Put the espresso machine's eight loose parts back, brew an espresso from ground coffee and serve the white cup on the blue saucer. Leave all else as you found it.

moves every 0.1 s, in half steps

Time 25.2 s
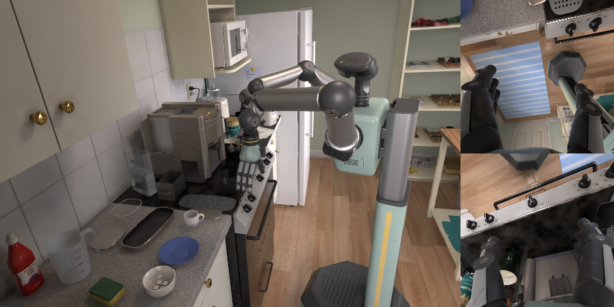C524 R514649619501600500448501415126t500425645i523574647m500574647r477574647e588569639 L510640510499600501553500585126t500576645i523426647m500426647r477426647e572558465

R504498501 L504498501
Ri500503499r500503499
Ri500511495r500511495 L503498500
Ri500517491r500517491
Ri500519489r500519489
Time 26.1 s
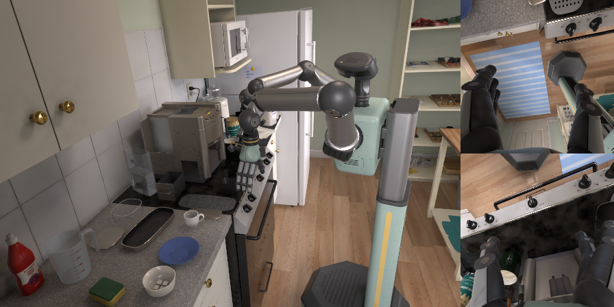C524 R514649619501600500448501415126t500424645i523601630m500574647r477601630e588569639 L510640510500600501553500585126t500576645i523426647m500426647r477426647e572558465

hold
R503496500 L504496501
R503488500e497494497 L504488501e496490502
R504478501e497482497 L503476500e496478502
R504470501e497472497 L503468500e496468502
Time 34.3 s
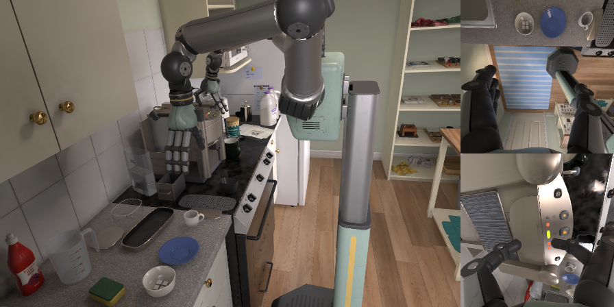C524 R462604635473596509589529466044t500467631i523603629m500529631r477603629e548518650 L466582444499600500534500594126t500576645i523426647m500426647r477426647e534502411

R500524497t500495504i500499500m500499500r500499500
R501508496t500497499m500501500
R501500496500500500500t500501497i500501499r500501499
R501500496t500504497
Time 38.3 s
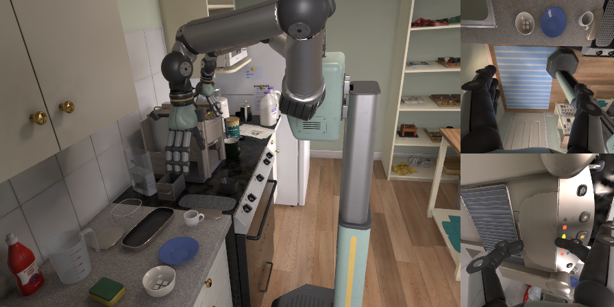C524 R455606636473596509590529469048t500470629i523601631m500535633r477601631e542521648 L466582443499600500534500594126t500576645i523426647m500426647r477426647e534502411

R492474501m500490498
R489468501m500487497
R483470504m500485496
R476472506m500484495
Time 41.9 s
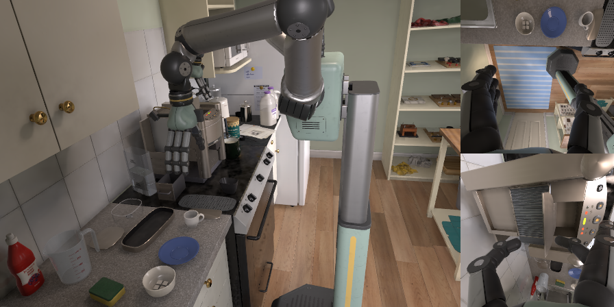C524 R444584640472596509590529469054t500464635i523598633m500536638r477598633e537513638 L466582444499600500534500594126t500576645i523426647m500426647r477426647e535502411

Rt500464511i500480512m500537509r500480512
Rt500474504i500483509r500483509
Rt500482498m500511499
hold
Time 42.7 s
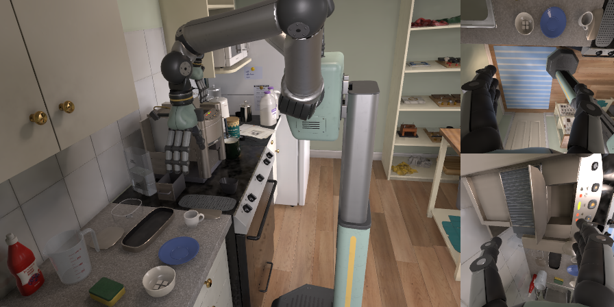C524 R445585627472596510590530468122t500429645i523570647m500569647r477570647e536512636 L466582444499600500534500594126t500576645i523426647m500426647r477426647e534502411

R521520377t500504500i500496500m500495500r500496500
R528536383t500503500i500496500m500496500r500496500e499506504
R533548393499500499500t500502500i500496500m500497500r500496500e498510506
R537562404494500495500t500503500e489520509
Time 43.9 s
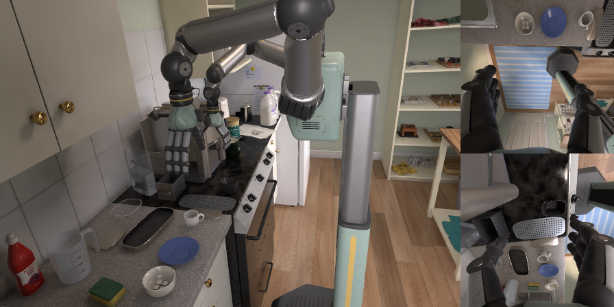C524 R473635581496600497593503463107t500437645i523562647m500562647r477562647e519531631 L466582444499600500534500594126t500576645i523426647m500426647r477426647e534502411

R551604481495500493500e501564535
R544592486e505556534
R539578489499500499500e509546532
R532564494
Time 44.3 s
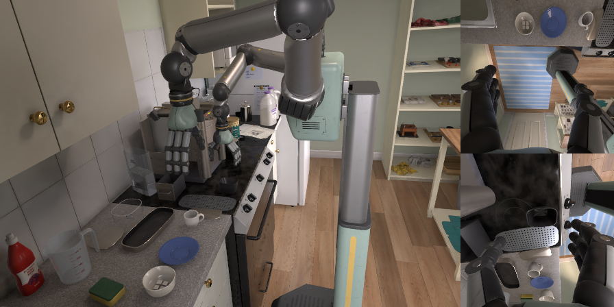C524 R483653579498600495593500463109t500436645i523563646m500562647r477563646e516543633 L466583444499600500534500594126t500576645i523426647m500426647r477426647e534502411

R524546494
R514526496
hold
hold
hold
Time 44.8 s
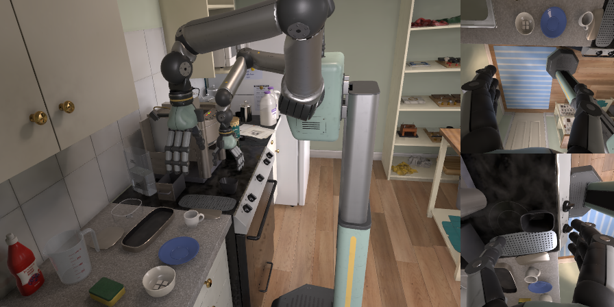C524 R485658579498600495593500463109t500436645i523563646m500562647r477563646e516547634 L466582444499600500534500594126t500576645i523426647m500426647r477426647e534502411

R500526494
R499550492501502501500
R501558493
R501548496
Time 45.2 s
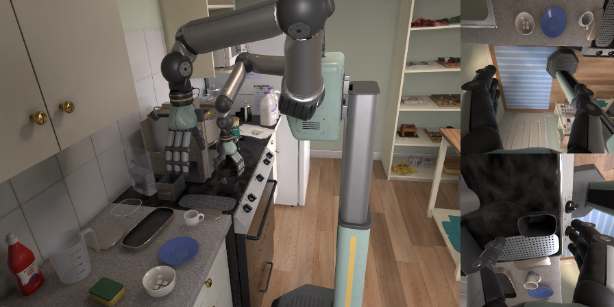C524 R485665578498600495593500463109t500436645i523563646m500562647r477563646e514553632 L466582444499600500534500594126t500576645i523426647m500426647r477426647e534502411

R500542497
R501534496500500500500
R503528497
R501526499
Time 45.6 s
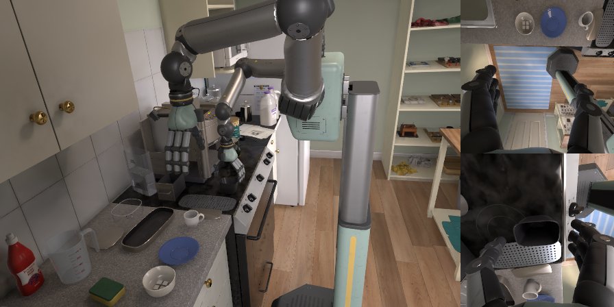C524 R485673578498600495593500463109t500436645i523563646m500562647r477563646e513559631 L466582444499600500534500594126t500576645i523426647m500426647r477426647e534502411

R500524497
R500520497
R500512497
hold
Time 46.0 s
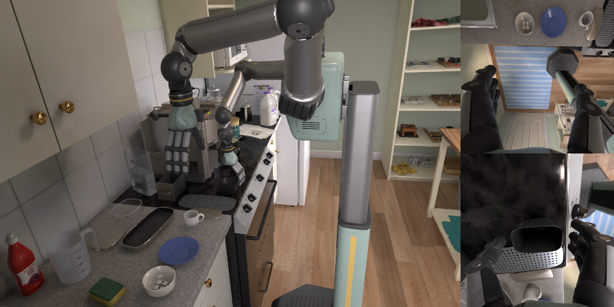C524 R485678578498600495593500463109t500436645i523563646m500562647r477563646e512562631 L466582444499600500534500594126t500576645i523426647m500426647r477426647e534502411

hold
Rt500504500i500497500m500499499r500497500
Rt500507500i500494500m500496499r500494500
Rt500510500i500491500m500492500r500491500
Rt500510500i500490500m500490500r500490500
Rt500508500i500489500m500489500r500489500
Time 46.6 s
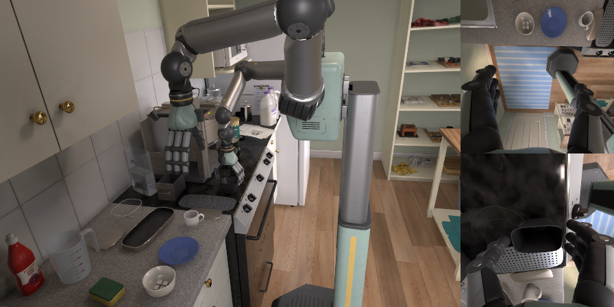C524 R485678578498600495593500463092t500445645i523554646m500555646r477554646e512562631 L466582444499600500534500594126t500576645i523426647m500426647r477426647e534502411

Rt500506500i500494500m500489500r500494500
Rt500503500i500494500m500499500r500494500
Rt500497500i500499500m500498500r500499500
Rt500501501i500497501m500496501r500497501
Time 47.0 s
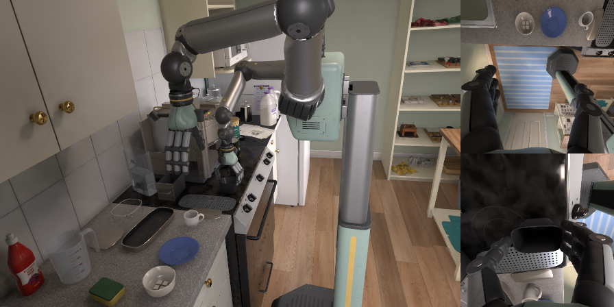C524 R485678578498600495593500463086t500446645i523546646m500550646r477547646e512562631 L466582444499600500534500594126t500576645i523426647m500426647r477426647e534502411

Rt500507501i500496500m500494500r500495500
Rt500509501i500495500
Rt500513500i500492500m500491500r500492500
Rt500513500i500493500m500490500r500492500
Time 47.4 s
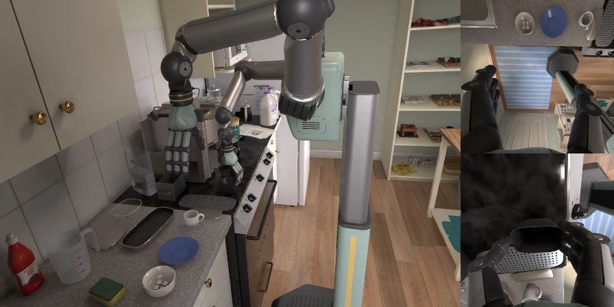C524 R485678578498600495593500463084t500447645i523542646m500549646r477545646e512562631 L466582444499600500534500594126t500576645i523426647m500426647r477426647e534502411

Rr500491500
Rr500492500
R501498496i500496500
R501476496e514476520
R501448499500504500500e520458528
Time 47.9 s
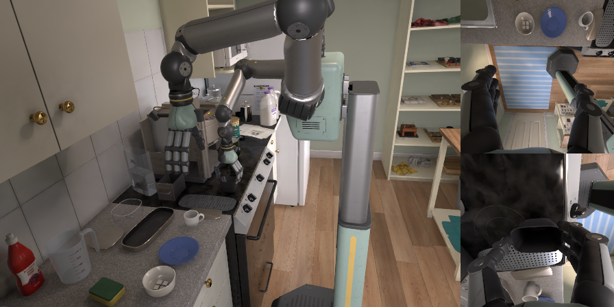C524 R485676578498600495593500462083t500447645i523541647m500548646r477544647e512560631 L466582444499600500534500594126t500576645i523426647m500426647r477426647e534502411

R502422504500516500500e531448541
R506406511500528500500e541440550
R510400519500532500500e550436555
R513402528500532500500e557440556
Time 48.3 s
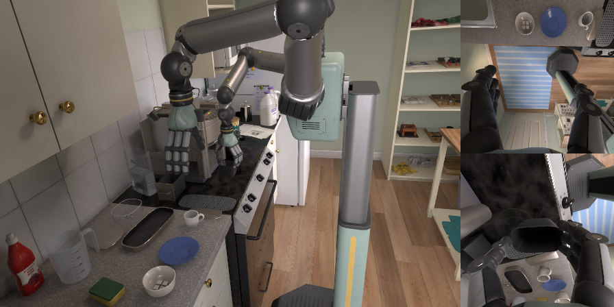C524 R486653582496600496583501444083t500447645i523541647m500548646r477544647e518547636 L466582443499600500534500594126t500576645i523426647m500426647r477426647e535502411

R515406534500534497500
R514406539500534497500
R515410540500532500500
R517410544500534500500
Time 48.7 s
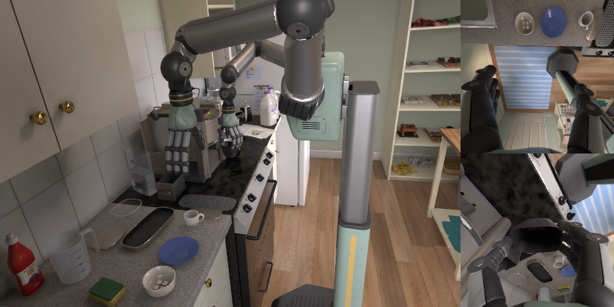C524 R489633591495600497566501425083t500447645i523541647m500548646r477544647e529535645 L466582444499600500534500594126t500576645i523426647m500426647r477426647e534502411

R518410546501534499500e582456549
R517412547501534499500e586446539
R513412549500534500500e590442531
R509414548499532499500e589444523
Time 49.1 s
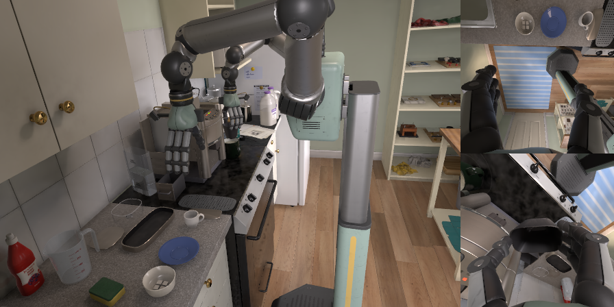C524 R493613603495600498545500411083t500447645i523541647m500548646r477544647e543523650 L466582444499600500534500594126t500576645i523426647m500426647r477426647e534502411

R500412551500532497500e583452517
R493416553501534499500e574456510
R481418555500534500500e560464505
R468422554500532500500e542466495
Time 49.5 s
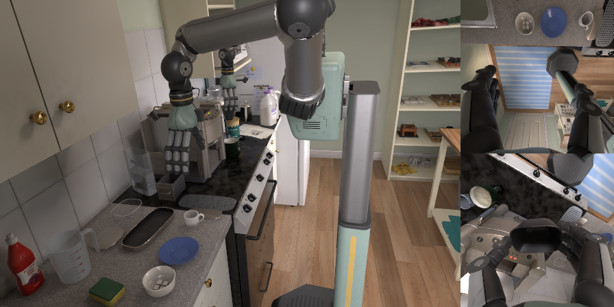C524 R491597613495600498524500403083t500447645i523541647m500548646r477544647e555511649 L466582444499600500534500594126t500576645i523426647m500426647r477426647e534501411

R455432554501534499500e522468482
R439440551503534500500e499476477
R426452547503534500500e473490476
R416464546503534500500e456498472
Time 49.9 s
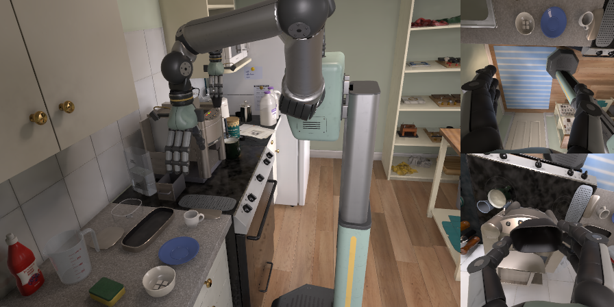C524 R476583627495600500495500400083t500447645i523541647m500548646r477544647e552504641 L466582443499600500534500594126t500576645i523426647m500426647r477426647e534502411

R412478542500532500500e448498462
R415486539501532501500e445500457
R428502533503528503500e449514471
R448520523501524501500
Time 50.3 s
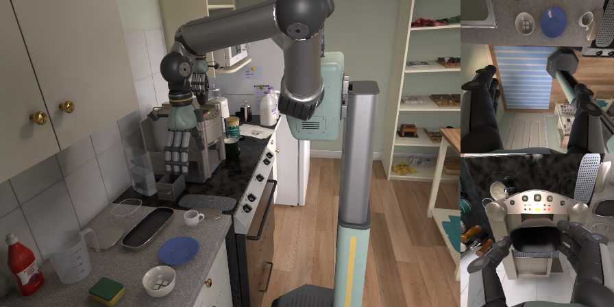C524 R458581635496600501473500404083t500447645i523541647m500548646r477544647e538504630 L465583443499600500534500594126t500576645i523426647m500426647r477426647e534502411

R468532515501516501500
R488538505501508501500
R497526497
hold
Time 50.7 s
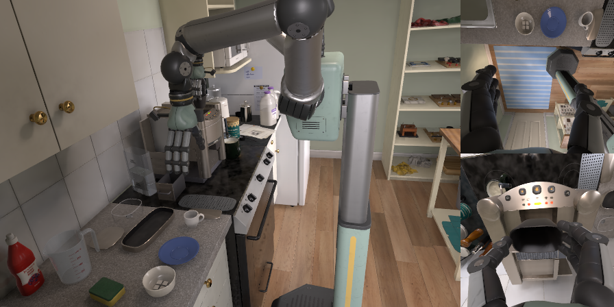C524 R455588637496600502467500405083t500447645i523541647m500548646r477544647e533509630 L466582444499600500534500594126t500576645i523426647m500426647r477426647e535502411

hold
hold
hold
R500500497
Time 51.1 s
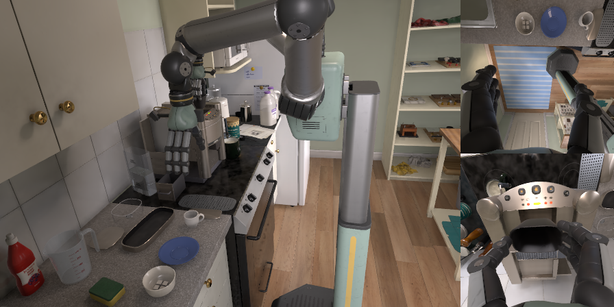C524 R455587637495600502467500405083t500447645i523541647m500548646r477544647e533509630 L466583443499600500534500594126t500576645i523426647m500426647r477426647e534502411

R501510496503500500500
R503526487508502497500
R503538484508504497500
R501544487
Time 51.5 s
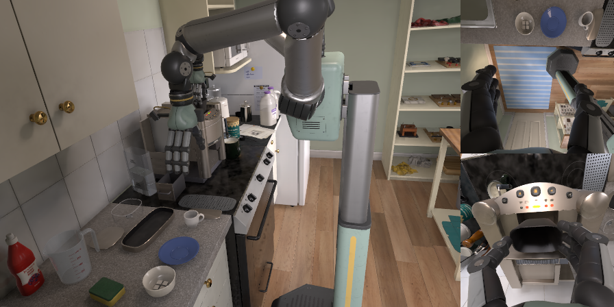C524 R455593635497600507466505406083t500447645i523541647m500548646r477544647e531510629 L466582444499600500534500594126t500576645i523426647m500426647r477426647e534502411

R501544493501500499500
R503546497
R503536500
R503516497
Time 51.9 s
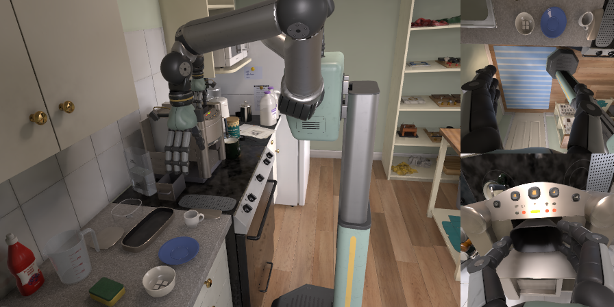C524 R455602635498600507466506406083t500447645i523541647m500548646r477544647e530514632 L466582444499600500534500594126t500576645i523426647m500426647r477426647e534502411

hold
hold
hold
hold
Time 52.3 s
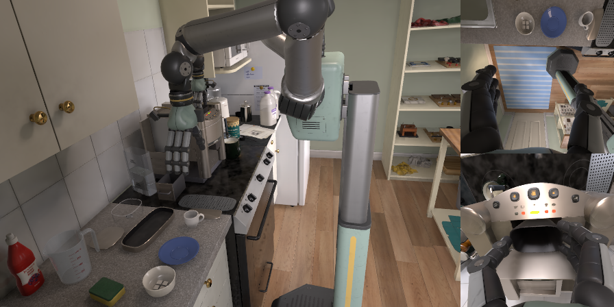C524 R455602635498600507466506406083t500447645i523541647m500548646r477544647e530514632 L466582443499600500534500594126t500576645i523426647m500426647r477426647e535502411

hold
R500506497
R501510496
R501510496
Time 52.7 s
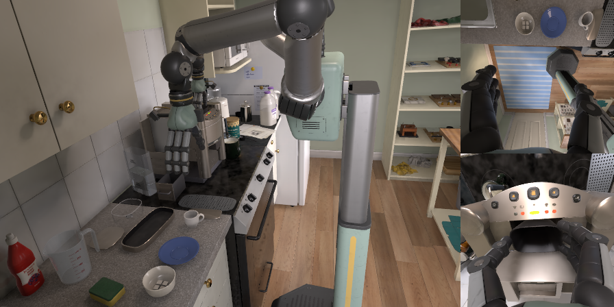C524 R455603635498600507466506406083t500447645i523541647m500548646r477544647e529515632 L466582444499600500534500594126t500576645i523426647m500426647r477426647e534502411

R503510497
R503512497
R501512496
R501512496
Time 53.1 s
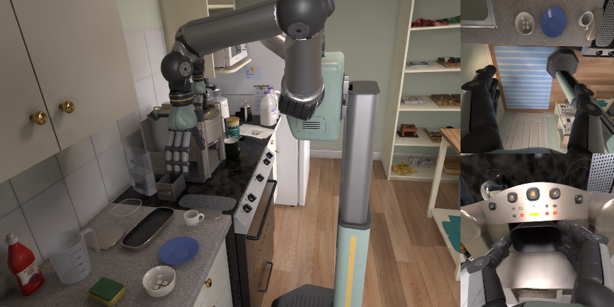C524 R455605635497600507466505406083t500447645i523541647m500547646r477544647e529516633 L466582443499600500534500594126t500576645i523426647m500426647r477426647e534502411

R503500497 L502502494
hold
hold
hold
R501500496 L501502496
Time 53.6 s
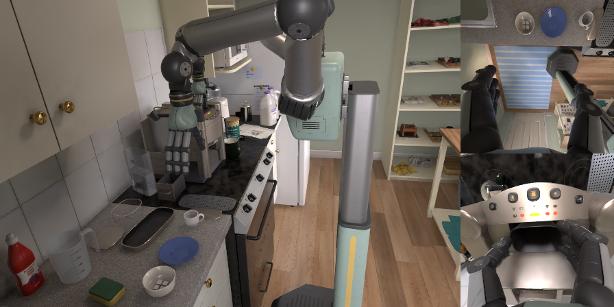C524 R456605635498600507466505406083t500447645i523541647m500548646r477544647e529516633 L466583443499600500534500594126t500576645i523426647m500426647r477426647e535502411

hold
Rt500509500i500497500m500494500r500495500
Rt500503500i500499500m500498500r500499500
Rt500499500i500501500m500501500r500501500
hold
Rt500499500i500501500m500501500r500501500
Ri500502500m500501500r500501500
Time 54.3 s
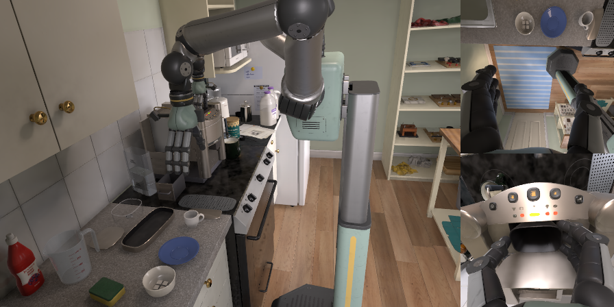C524 R455605635498600507466506406086t500445645i523542647m500549646r477545647e529516633 L466583444499600500534500594126t500576645i523426647m500426647r477426647e535502411

Rt500497500i500504500m500504500r500504500
Rt500495500i500510500m500508500r500509500
Rt500493500i500517500m500511500r500512500
Rt500494500i500521499m500510500r500510500
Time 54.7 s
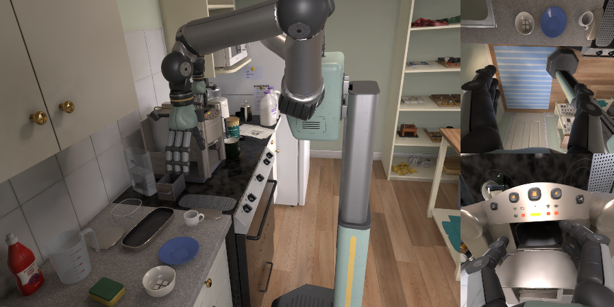C524 R456605636498600507466506406100t500440645i523545647m500558646r477555647e529516633 L466582444499600500534500594126t500576645i523426647m500426647r477426647e535502411

Rt500497500i500523498m500504500r500506500
R498502490t500499500i500524497
Ri500526496m500499500
Rt500500499i500528495
Ri500530494
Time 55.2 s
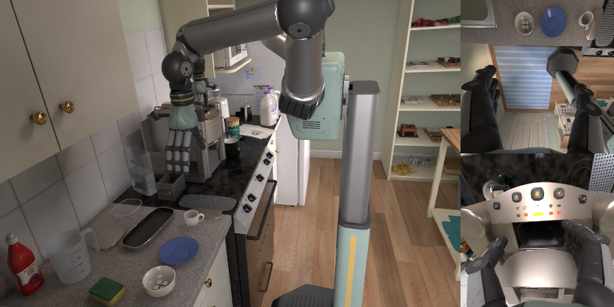C524 R456604637498600507467506406103t500439645i523548648m500560646r477559647e529516633 L466582444499600500534500594126t500576645i523426647m500426647r477426647e534502411

Ri500531493
Ri500533492
Ri500535491
Ri500537490
Ri500538489
Ri500540488
Ri500541487
Ri500542486
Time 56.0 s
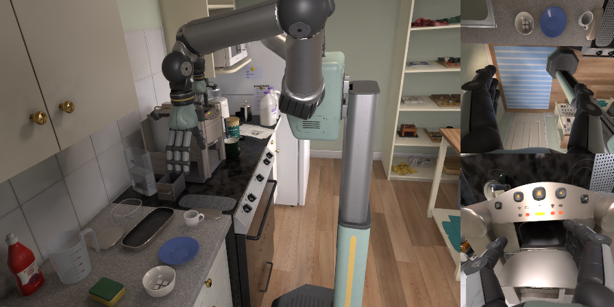C524 R456604637498600507467506406103t500439644i523551648m500560646r477559647e529516633 L466582444499600500534500594126t500576645i523426647m500426647r477426647e534502411

Ri500544485
Ri500544484
Ri500545484
R496498478i500545483
R501478474i500546482
R510456477i500523491
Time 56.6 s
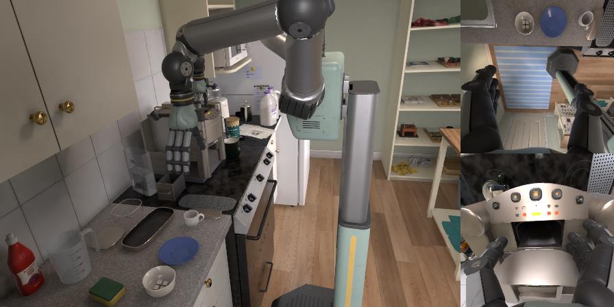C524 R456603636498600507467506406103t500439644i523579641m500560646r477559647e529515632 L466583443499600500534500594126t500576645i523426647m500426647r477426647e535502411

R517442483i500495502
R521446492i500480507
R513468498t500500501i500476508
Ri500483505
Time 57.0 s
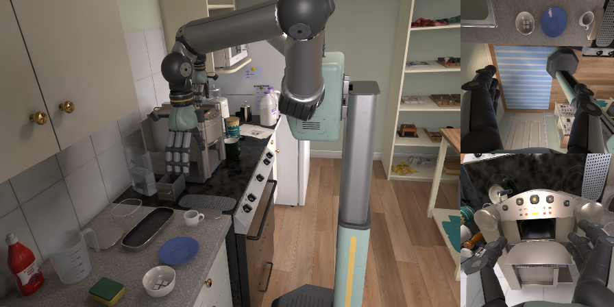C524 R459592633497600507466506406103t500439644i523569644m500560646r477559647e534510632 L466582443499600500534500594126t500576645i523426647m500426647r477426647e535502411

hold
R498504496
R511504494500506500500t500499500i500499500m500501500r500502500
R549512493503524500500
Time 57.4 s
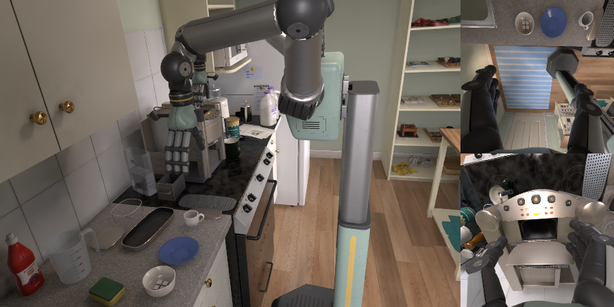C524 R459593634498600507465506407104t500438645i523560647m500560646r477559647e534510632 L465583444500600500534500594126t500576645i523426647m500426647r477426647e535502411

R587520492504542501500e568504568
R604526493504550501500e580498563
R604530493504550501500e576498553
R600534492504552498500e568510552
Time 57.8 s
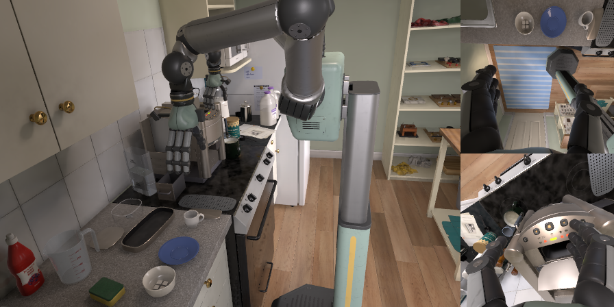C524 R480598634500599511435508424105t500438645i523560646m500561646r477560647e548509643 L466582444499600500534500594126t500576645i523426647m500426647r477426647e535502411

R596538491504552498500e563522556
R590542489504550498500e561530554
R586542490506548500500
R575542491504542498500
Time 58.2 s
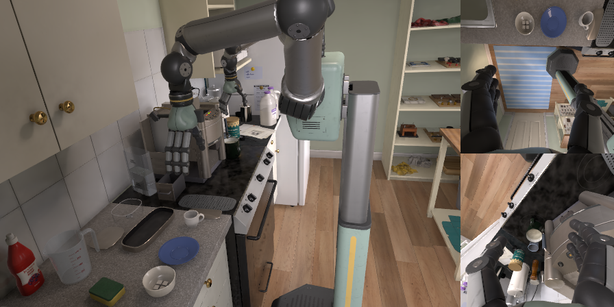C524 R498606633504599514414511450105t500438645i523560646m500561646r477560647e557512651 L466583443500600500534500594126t500576645i523426647m500426647r477426647e534502411

R559538491503534500500
R542536492503526500500
R528530493503520500500
R514518493501512499500
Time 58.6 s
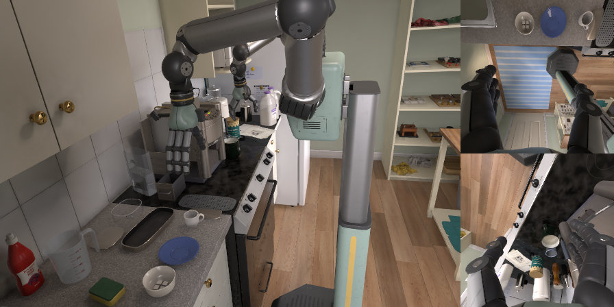C524 R510614632508599515404512474105t500438645i523560646m500561646r477560647e560517655 L466582444499600500534500594126t500576645i523426647m500426647r477426647e534502411

hold
hold
hold
hold
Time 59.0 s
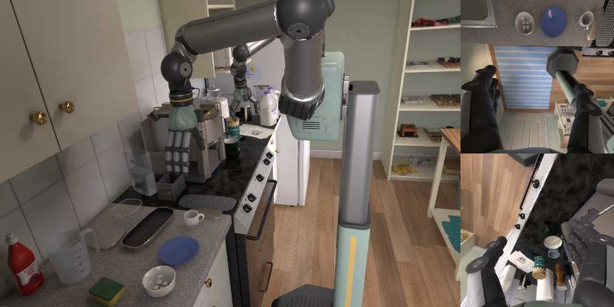C524 R511615632509598515404512475105t500438645i523560646m500561646r477560647e559517655 L466583443499600500534500594126t500576645i523426647m500426647r477426647e534502411

hold
R501498496
hold
L500502494
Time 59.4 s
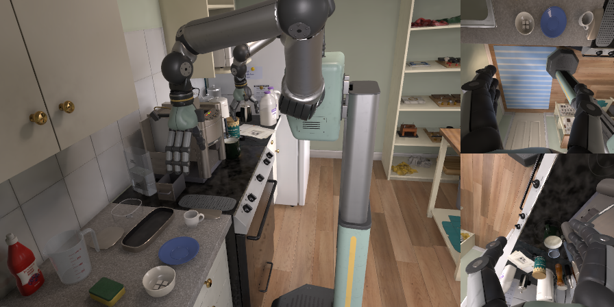C524 R511615632509598515404512475105t500438645i523560646m500561646r477560647e560517655 L466583443499600500534500594126t500576645i523426647m500426647r477426647e534502411

hold
hold
hold
B500505506
B501517521
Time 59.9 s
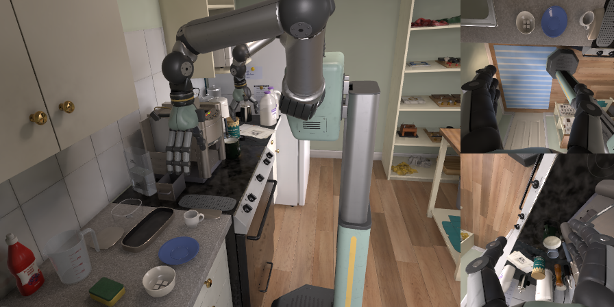C524 R509615630508599515404512474105t500438645i523560646m500561646r477560647e559517654 L467582442499600500533500594126t500576645i523426647m500426647r477426647e535502410

B502532539
B502543550
B501546554
B501540548
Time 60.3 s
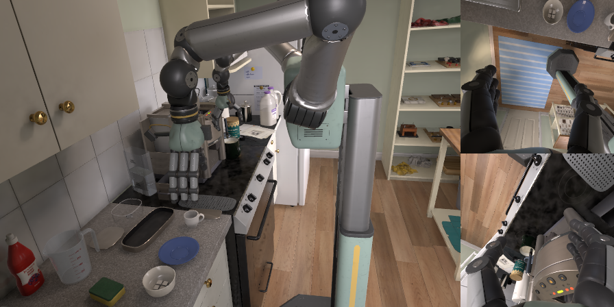C524 R487614599507598517409513460105t500438645i523560646m500561646r477560647e534516633 L473584405500600501518499598126t500576645i523426647m500426647r477426647e545502389

B501527533
B501513516
B502510514
B506520528
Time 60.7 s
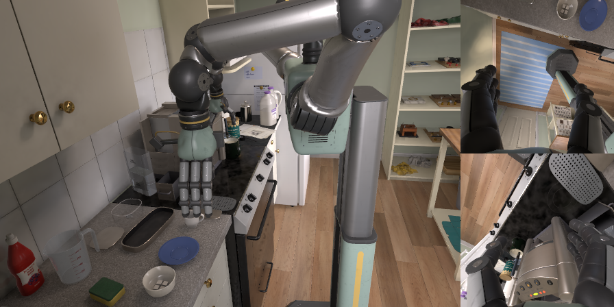C524 R481615590505599516412511454105t500438645i523560646m500561646r477560647e525518624 L480581396499600499512501599126t500576645i523426647m500426647r477426647e552501379

B509534545
B510543554
B510543552
B509535542
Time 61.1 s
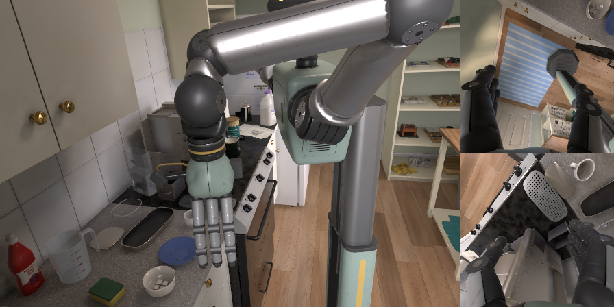C524 R462615557503598518419513443105t500438645i523560646m500561646r477560647e499516596 L487584365500600501498499600126t500576645i523426647m500426647r477426647e563502360

B505521525
hold
hold
hold
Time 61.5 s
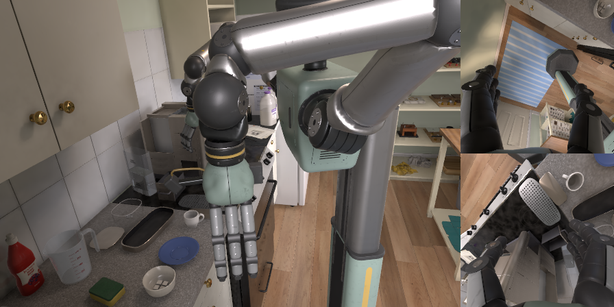C524 R462614550502599517421512440105t500438645i523560646m500561646r477561647e497519592 L494582359499600500495500600126t500576645i523426647m500426647r477426647e568501355

hold
hold
hold
hold
